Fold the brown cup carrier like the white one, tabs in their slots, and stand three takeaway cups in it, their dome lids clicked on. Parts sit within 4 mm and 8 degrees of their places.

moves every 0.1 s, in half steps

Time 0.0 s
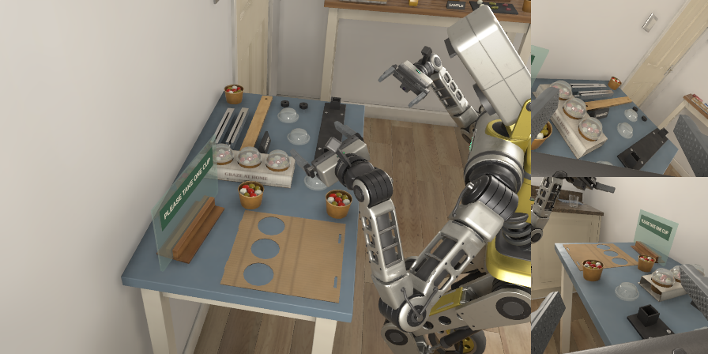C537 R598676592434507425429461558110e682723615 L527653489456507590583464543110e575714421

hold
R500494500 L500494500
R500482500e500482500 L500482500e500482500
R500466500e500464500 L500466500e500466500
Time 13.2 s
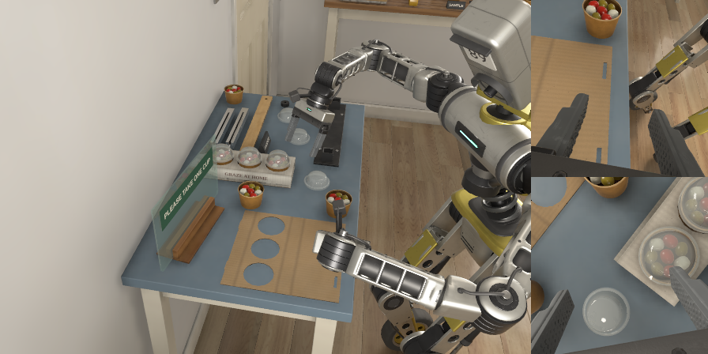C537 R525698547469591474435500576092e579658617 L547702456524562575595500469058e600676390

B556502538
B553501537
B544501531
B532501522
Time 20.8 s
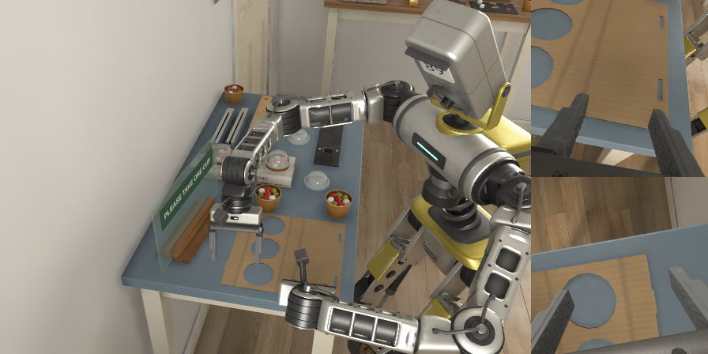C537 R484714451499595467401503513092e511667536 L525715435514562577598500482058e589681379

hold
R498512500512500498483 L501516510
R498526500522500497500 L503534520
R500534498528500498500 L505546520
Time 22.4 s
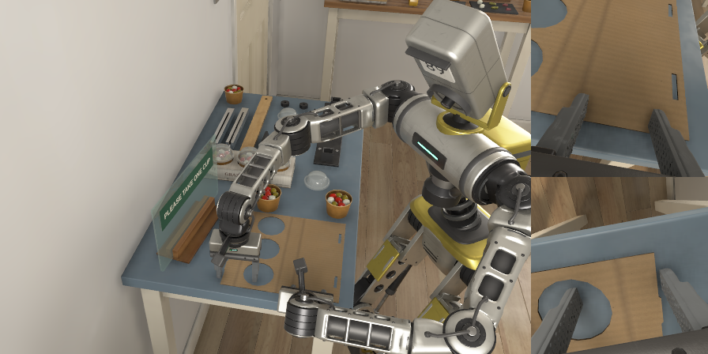C537 R485728451502600501401501513075e516667515 L526725439515560579598500482058e588687382

R504494497471502498500
R503492495467510497500
R503492492469518498500
R503490492467518499500
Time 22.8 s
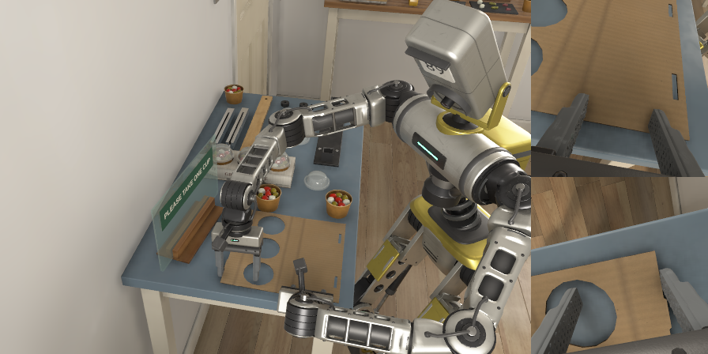C537 R485726451500598479402505520075e513670528 L526725439515560579598500482058e588687382

R503488493466512501500
R505482495466502501500
R508472497467496499500
R514458496475494498500
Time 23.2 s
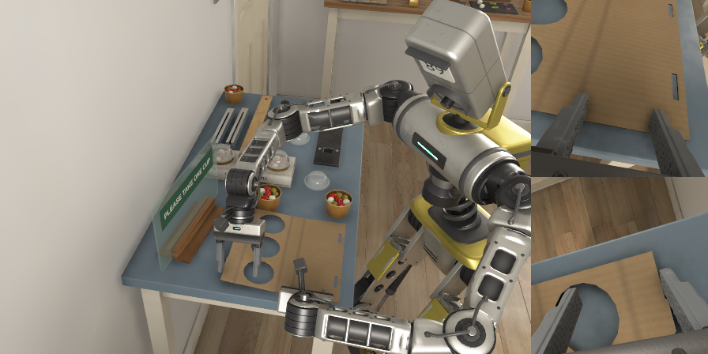C537 R485722450498589455403509522075e513674542 L526725439515560579598500482058e588687382

R520448495486494500500
R529436492494496499500
R541424488
R559422485
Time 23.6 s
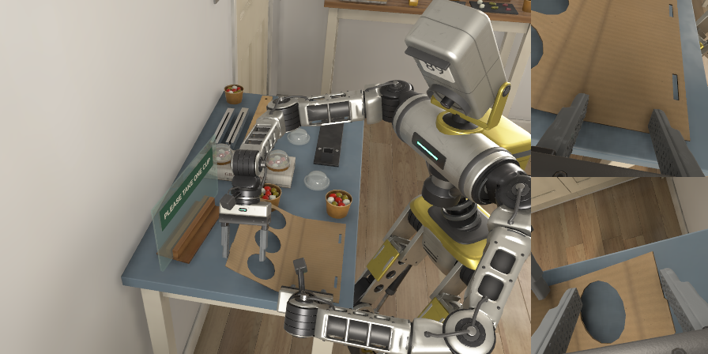C537 R489708450498586450402509519076e512670546 L526725439515560579598500482058e588687382

R575428485
R590444493499498494500
R598460504497498492500e499478518
R602476518498498484500e501492522
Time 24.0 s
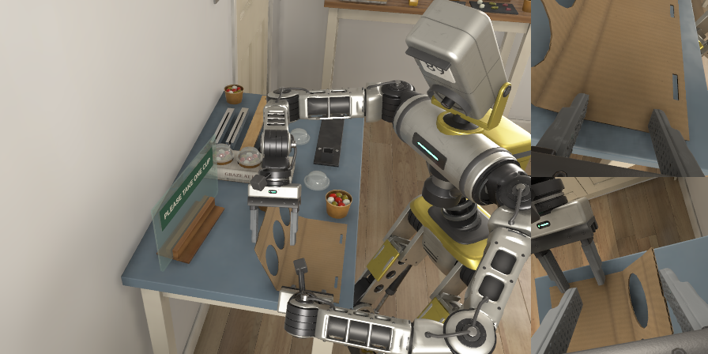C537 R508695449501586449402511518075e511664547 L526725439515560579598500482058e588687382

R603488525497500476500e504508528
R601506530496500470500e507522535
R595526529495500468500e509532537
R583544516495500466500
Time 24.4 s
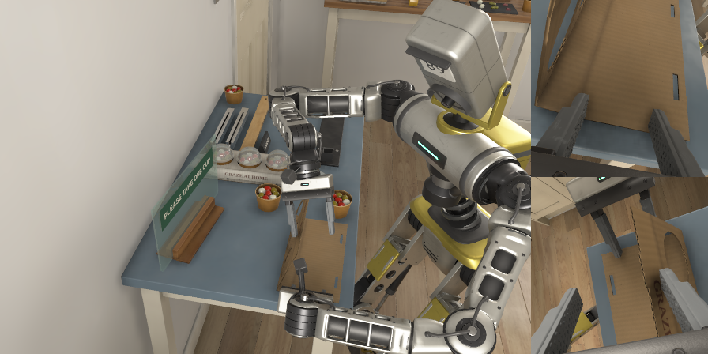C537 R530696455517582446407531518075e512668554 L526725439515560579598500482058e588686382

R569552500495498466500
R547548493494498473500
R529538494495500480500
R514520496498500488500
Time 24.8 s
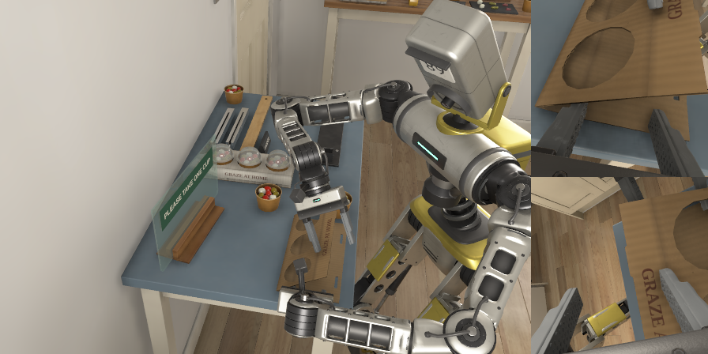C537 R542706455533575442415550515075e515677557 L526725439515560579598500482058e588687382

R504508499
hold
hold
hold
R466514503499502490460 L502522502496500501492
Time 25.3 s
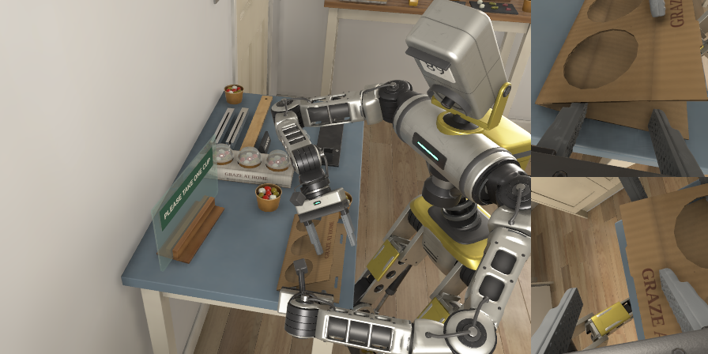C537 R542706455534574442415551515075e515678557 L526725439514560579598500482058e588686382

R434526508497504482460
R434530508498504484463
R455524496499500492500
R472522464499500496500 L504522499
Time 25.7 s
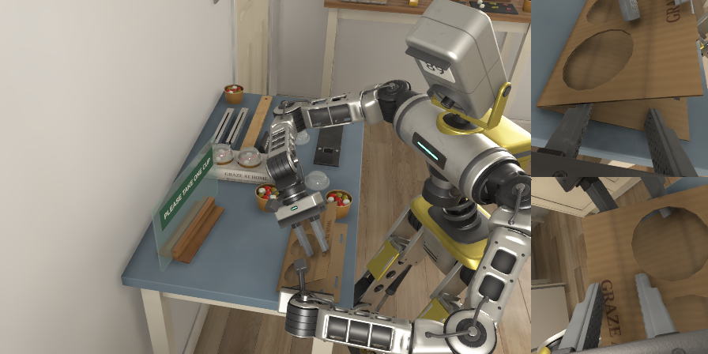C537 R531711456541569441421560515031e517682559 L526725439514560579598500482050e588687382

R487520437
R502516447503500508500
R515506476504500516500
R521502491503502520500
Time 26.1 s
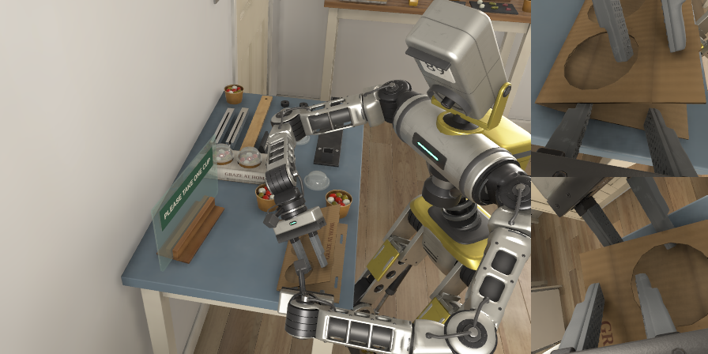C537 R531714446538572442419556516032e515682550 L526725439514560579598500482050e588687382

R521502495503500522500
R521504495505500521500
R523504495505500520500
R525504494503498520500
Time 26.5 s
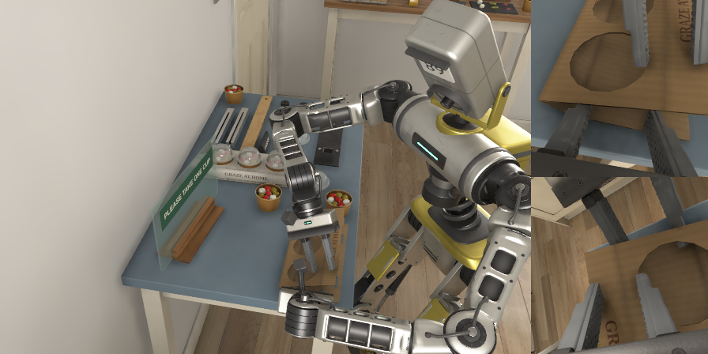C537 R535715446525579444411541519032e514679548 L526725439514560579598500482050e588687382

R525504494503498520500
R525508492505500520500
R523514493505500520500
R521516493505498520500
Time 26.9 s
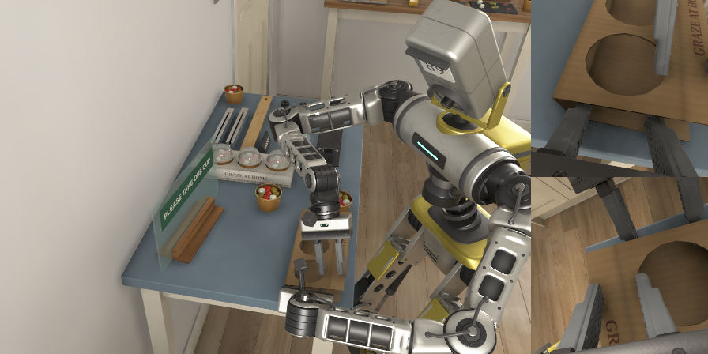C537 R539717445511584446405525520032e513677543 L526725439514560579598500482050e588687382

R519518493505498520500
R513528494503500520500
R505536495503500518500
R502540498504498512500
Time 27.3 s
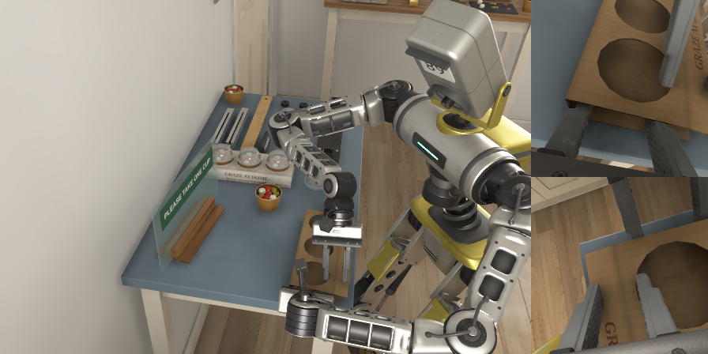C537 R541721444498586448403510520033e514678538 L526725439514560579598501482050e588687382

R502546498503498508500
R502540498
R498526502504500499500
R498506502504500501500
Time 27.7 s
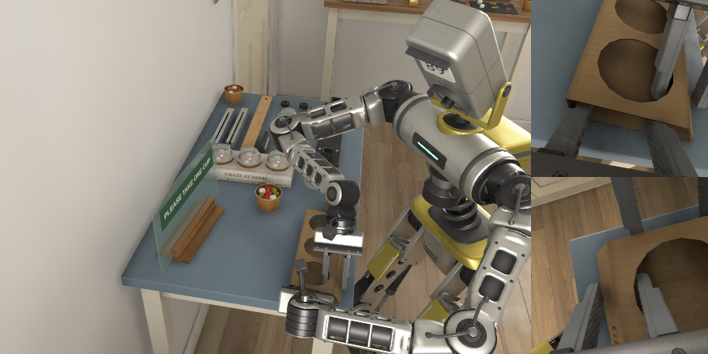C537 R541726443495586449402506519033e514680537 L526725439514559579598501482050e588687382

R494490503505500505500e495480491
R492480501503500508500
R492478501503502508500
R494486501501502506500
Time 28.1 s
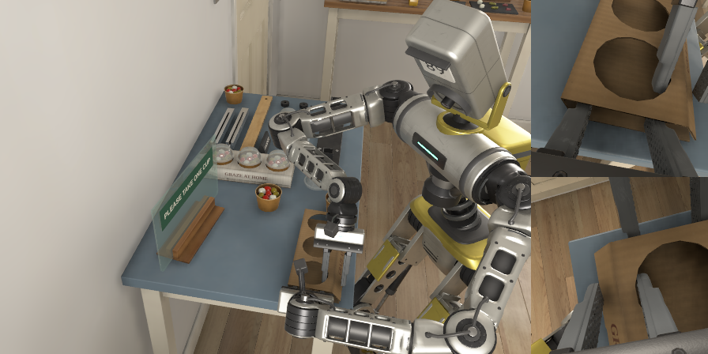C537 R540723444491587451402501520033e513677535 L526725440514560579598500482050e588687382

hold
hold
hold
hold
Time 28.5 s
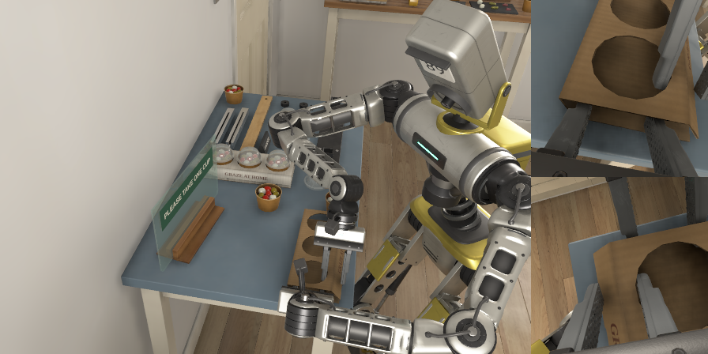C537 R540722444490586451402500520033e513676535 L526725439514560579598500482050e588687382

R500496498500500502490
R502490498500500500490
R502490498500500500490
R502496498500500502490
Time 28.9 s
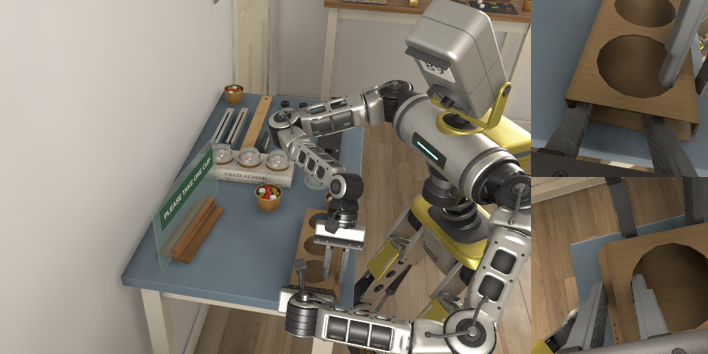C537 R540720444490587451402500521024e513675535 L526725439514560579598500482050e588687382

R502500498500498502490
R502500498500498500491
R502500498500498500493
hold
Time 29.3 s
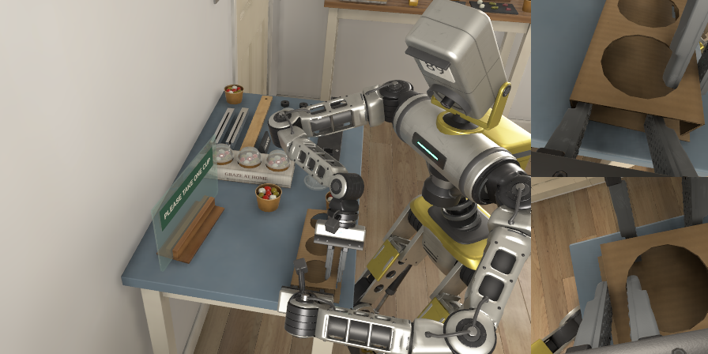C537 R540720444490587451402500520015e513675535 L526725439514560579598500482050e588687382

hold
hold
R504508497
R504514497
R504518497
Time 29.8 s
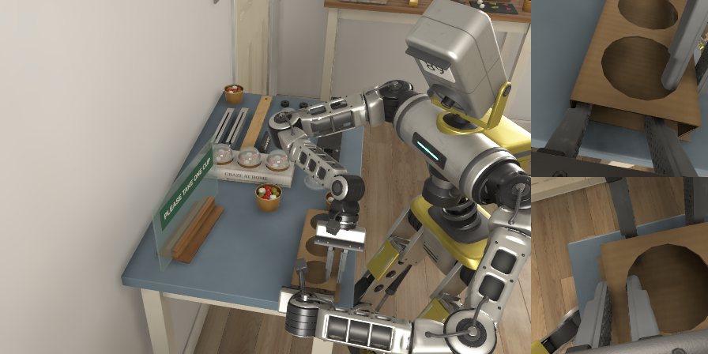C537 R540722444489587451402499520015e513676535 L526725439514560579598500482050e588687382

R504518497
R504514497
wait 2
R504502497
R504496497
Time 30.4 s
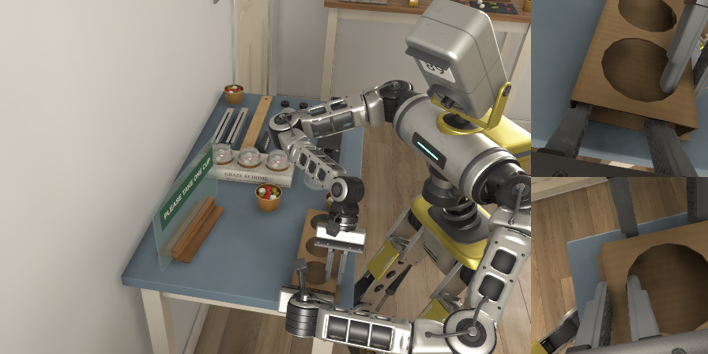C537 R540723444489587451402499520015e514677535 L526725439514560579598500482050e588687382

hold
R504496497
R504496497498500498500
hold
R504496497498500500515
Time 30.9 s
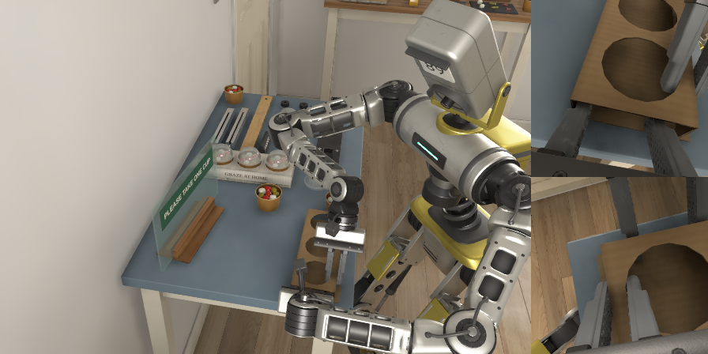C537 R540722444490587451402500520015e513677535 L526725439514560579598500482050e588687382

R502498500
R498498502500500500500 L504520497
R497490508 L499510496
R500476514 L497500492
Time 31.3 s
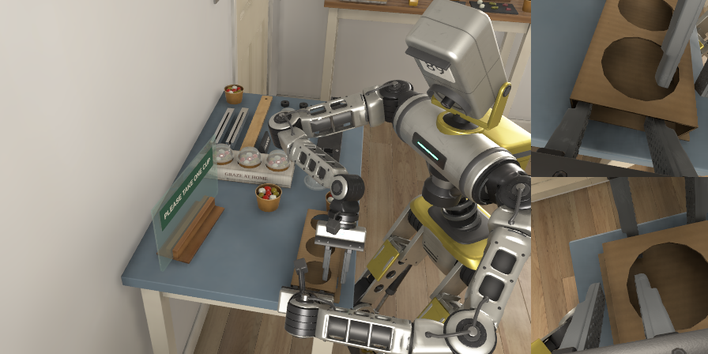C537 R541721445490587451402500520030e513676536 L526725439514560578598500482050e588686382

R503458524 L495490480
R507446531 L493478469
R506454527 L492462461
R503470518 L494454458
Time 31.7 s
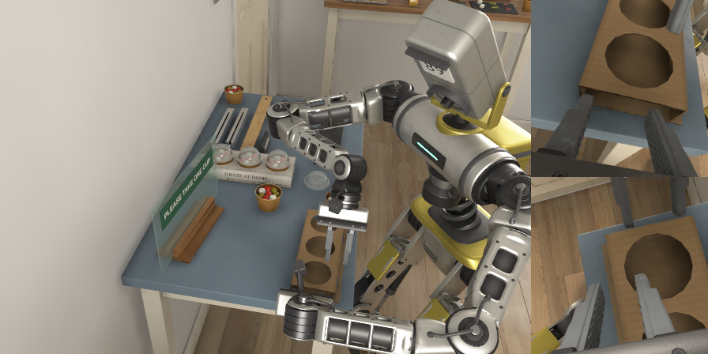C537 R542711450490586451402500520030e512671540 L524721433514561578598500482050e588684380

R501486508 L495458464
R500496502 L497470478
L497486490
R500500500
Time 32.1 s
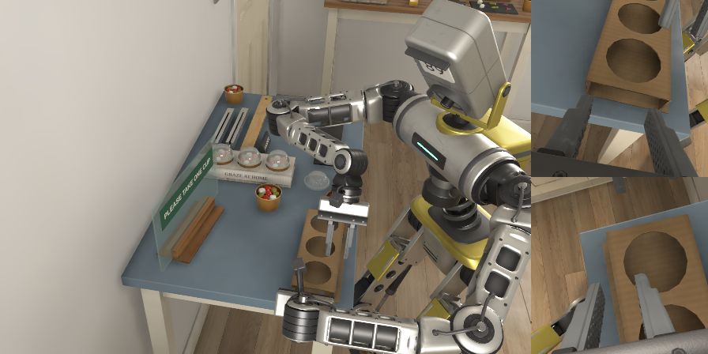C537 R542709451490587451402500520030e512670540 L523714428514561578598500482050e588680379

hold
hold
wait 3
L502502502
hold
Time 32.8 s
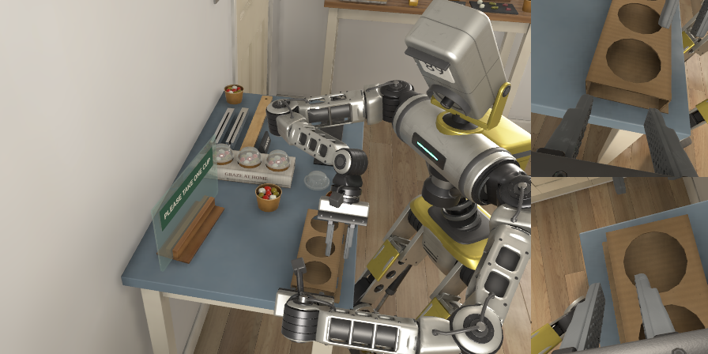C537 R542709451490587451402500520030e512670540 L524714428514561578598500482050e588680379

L500500500
hold
L498498498500498500500
L497484496498490498500
L495466493495480497500
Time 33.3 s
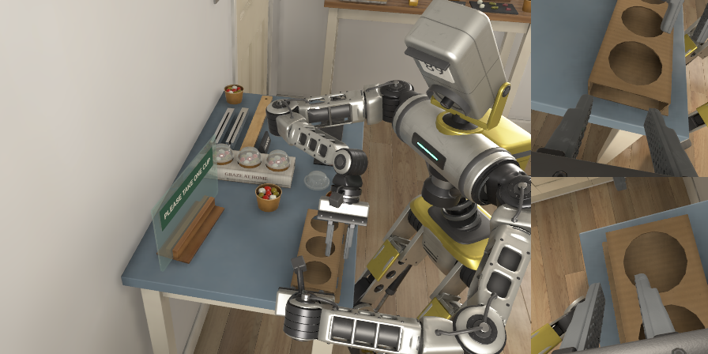C537 R542709451490587451402500520030e512670540 L523712427511562577599499487050e588680378

L490454487495472495500
L488448486495468495500
L488446486493466495500
L490446485493466495500
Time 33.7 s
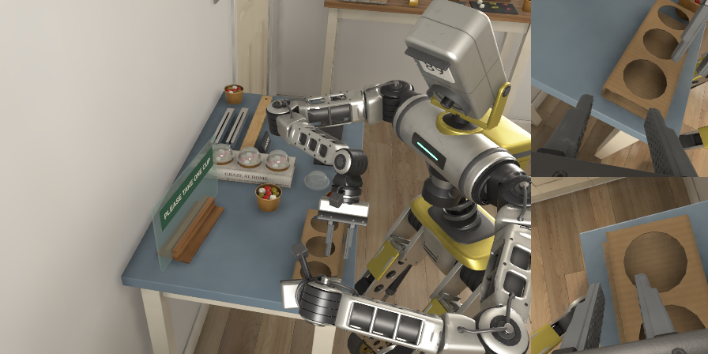C537 R542709451490587451402500520030e512670540 L521700424494566575599495512050e594675374

L490446485493466495500
L488446484495466495500e520464483
L488446484495466495500
L489446483493466495500
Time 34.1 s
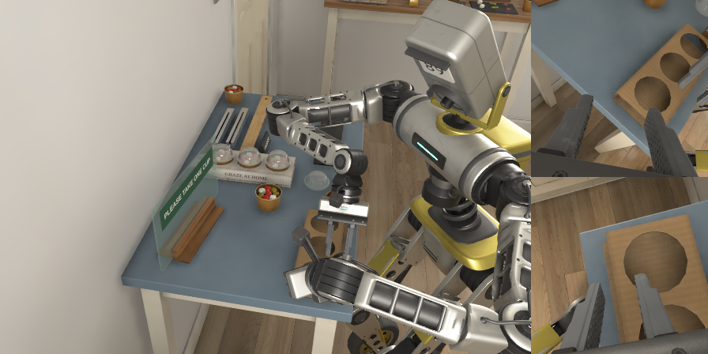C537 R542709451490587451402500520030e512670540 L518688421478570568592492537050e598667370

L489446483493468495500
L489448481495468495500
L486456476495466495500
L483466468493466495500
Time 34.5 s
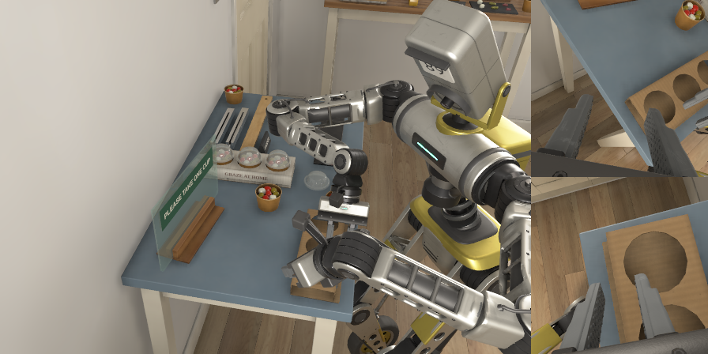C537 R542709451490587451402500520030e512670540 L515678416465574558580491560050e601661368

L480478460493466495500
L479486453493466495500
L476494447493466493500
L476500445493468493500
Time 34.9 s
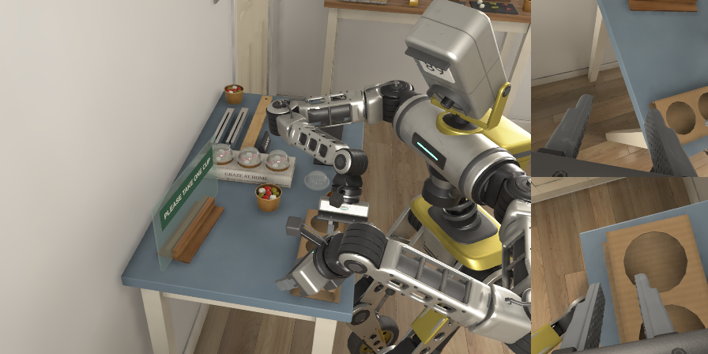C537 R542709451490587451402500520030e512670540 L510675405456578543561491579050e601657368

L474506443493468495500
L476508443493466495500
L479508451495470497500
L484506460495478497500
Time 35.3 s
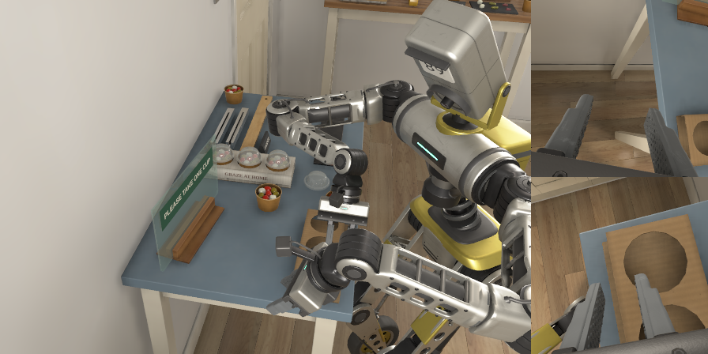C537 R542709451490587451402500520030e512670540 L505676394450581529541493591050e601655368

L491504477498488498500
L497502492498496500500
hold
hold
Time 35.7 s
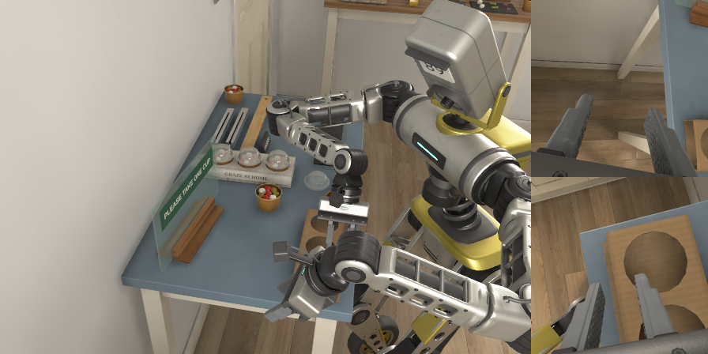C537 R542709451490587451402500520030e512670540 L505677392449582527538494592050e600655368

B498500499
B491500494
B477500485
B462501475
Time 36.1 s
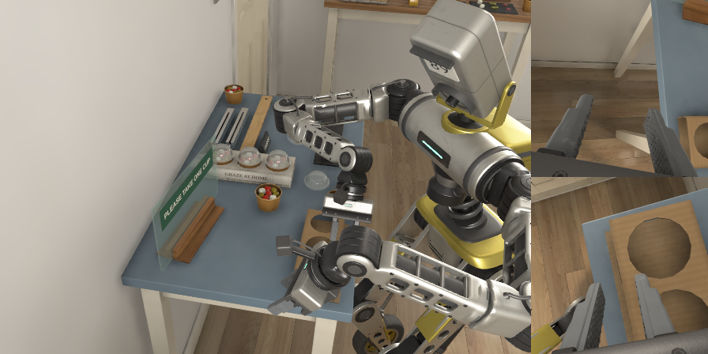C537 R546709456489587452403500523030e517670544 L507677398450582528541493591050e602655370

B451502467
R502498502 L503498504 B446502464
B448501465
B456501470
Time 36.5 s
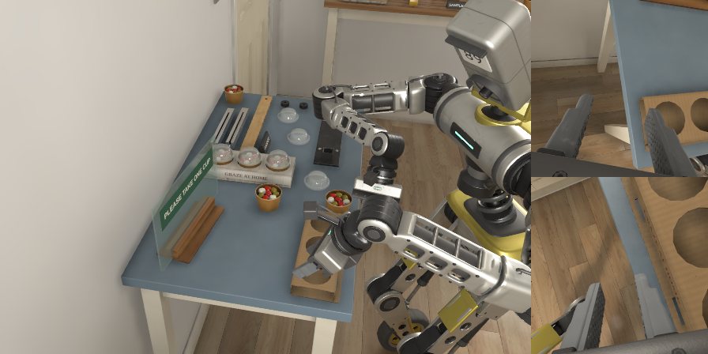C537 R565709472483587453406500533030e544670562 L520677418453582533550494586050e610655380

L498500498 B468501478
B483501489
L497502496 B496500491
B502500480
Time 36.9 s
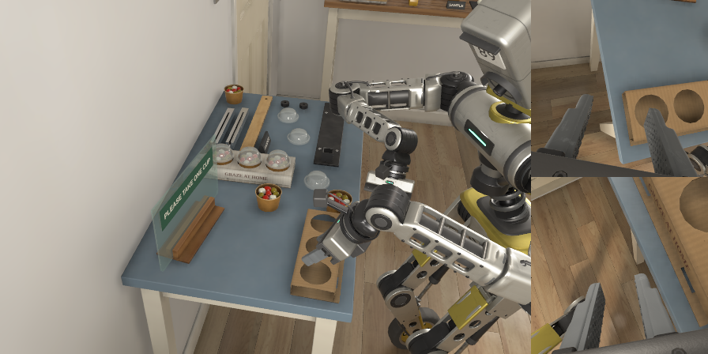C537 R570709476481587454407500538030e556670569 L523677424455582535554494584050e613655384

B501500462
R500500502 L499500504 B499500448
B498500443
B499500446
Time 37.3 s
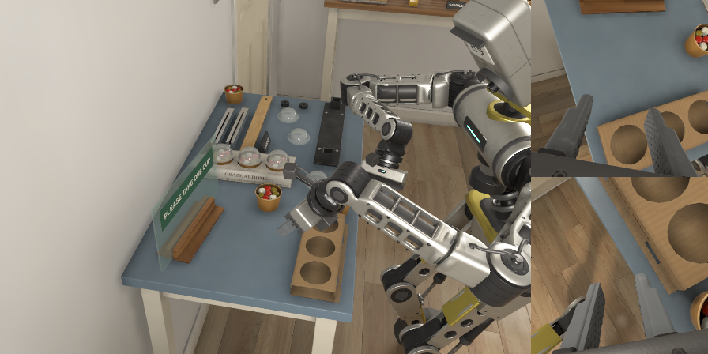C537 R566709490474587457414500551030e566670582 L512677446461582542567494574050e596655391

B499500457
B499500475
L502498498
R500500498 L501500496
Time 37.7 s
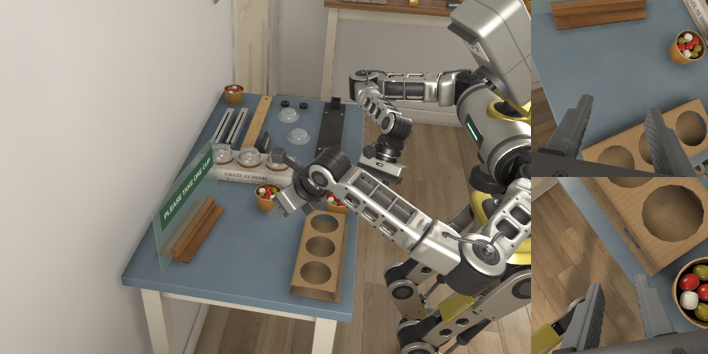C537 R566709495471587459418500557030e573670589 L508677455464582544571494570050e587655396

hold
hold
R500500500
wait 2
R493498521500506500540
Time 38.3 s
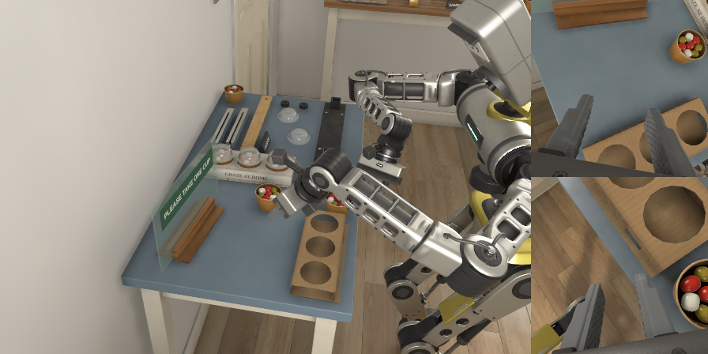C537 R566709495471587459418500557030e573670589 L508677454464582544571494570050e587655395

R484496545500514500540
R476494572500524500540
R469492591500532502518
R464492602500534502500
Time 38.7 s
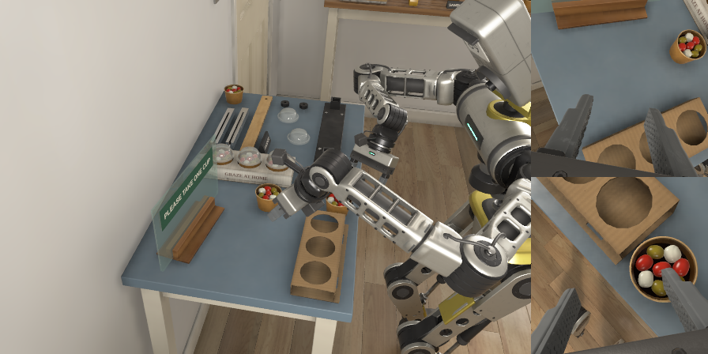C537 R561708510464586464428499570078e579669601 L508677454464582544571494570050e587655395

R465492604498534502500
R465494604498534502500e563484574
R465496604500534502500
R465498606500534500500
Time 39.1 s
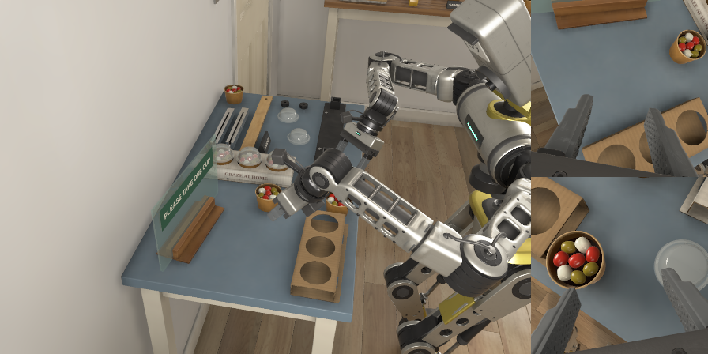C537 R553706533455585474449499586078e593666617 L508677454464582544571494570050e587655395

R465498606500534500500
R467498606500536502500
R467500606500536502500
R467502604500534502500
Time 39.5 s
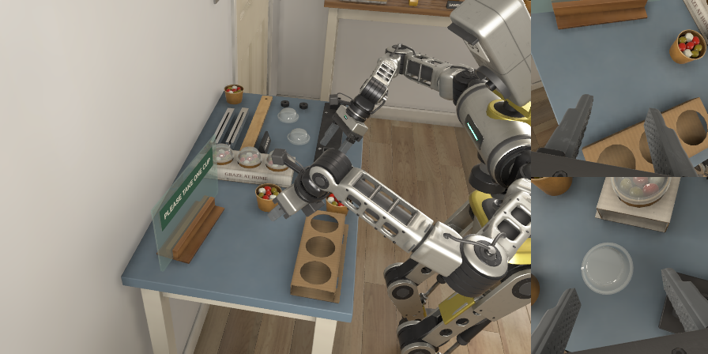C537 R546706553450585485470499596078e607664627 L508677454464582544571494570050e587655395

R467502604500534502500
R468504602500534500500
R470508597500532500500
R471512593500530502500
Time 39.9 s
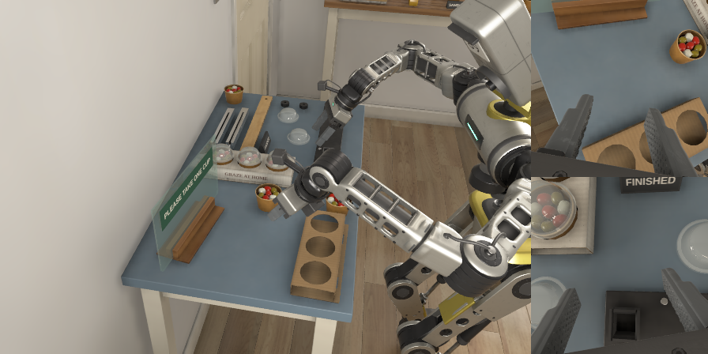C537 R538707578447585499499500600078e617662631 L508677454464582544571494570050e587655395

R473514591500530502500
R474516587500530502500
R476518582500528502500e508492503
R480516568500522502500
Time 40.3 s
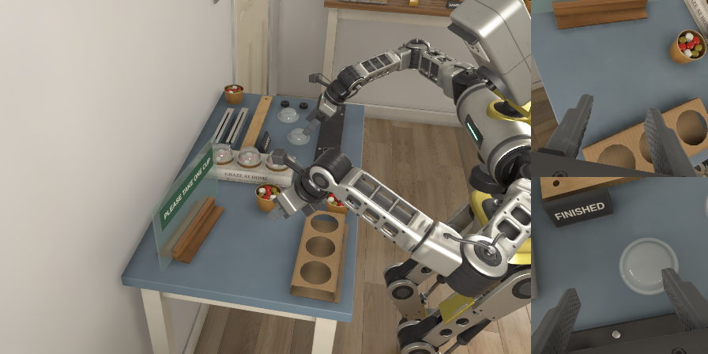C537 R533711598447584511521500598078e621662632 L508677454464582544571494570050e587655395

R485510549500516502500
R493506523500508500500
R499500506
hold
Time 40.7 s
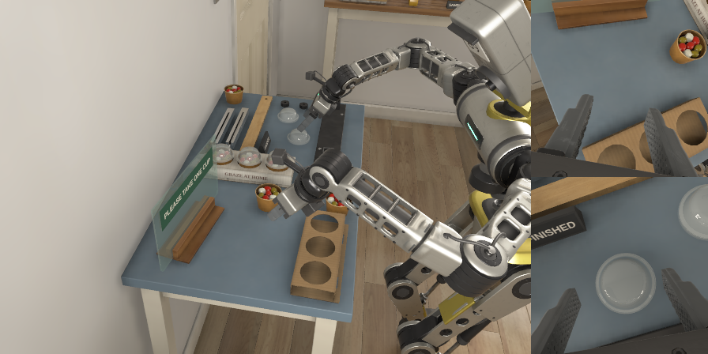C537 R531712604448584515528500596078e622661633 L508677454464582544571494570050e587655395

hold
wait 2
R492514503500500500494
R485530506
R483542507
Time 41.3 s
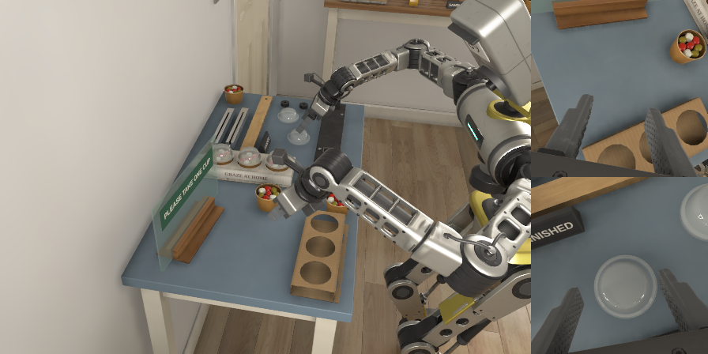C537 R529715605448584515528500596072e620662632 L508677454464582544571494570050e587655395

R485546506
R490542503
R494532501
R498516500
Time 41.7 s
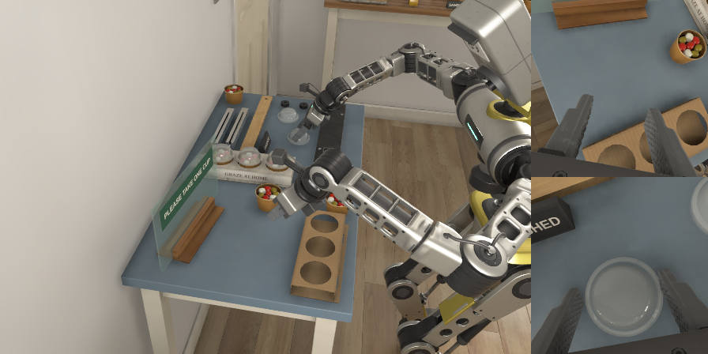C537 R527724606448584515528500596072e618665631 L508677454464582544571494570050e587655395

hold
hold
hold
R500500500500500500497
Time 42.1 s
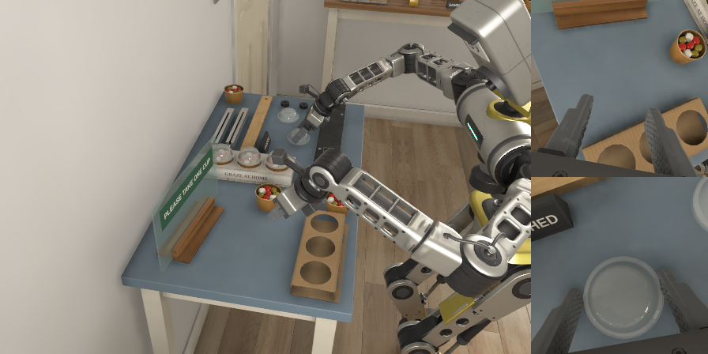C537 R527725606448584515528500596072e618665631 L508677454464582544571494570050e587655395

R500500500500500500496
R500500500500500500497
hold
R500500500500500500497
hold
